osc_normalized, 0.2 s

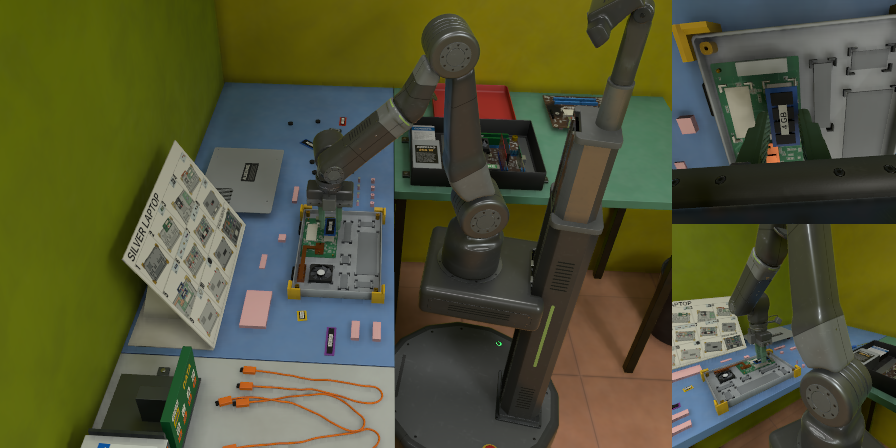R 416 53 49, 0 -1 -100, -98 -17 0, 28. Base. Camera 95 1314 1151, 18 -74 -65, -97 -24 0

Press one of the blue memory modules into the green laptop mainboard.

[0.005, 0.006, -0.025, 0.005, 0.000, 0.002, 0.98, 0.000, 0.000, 0.000]
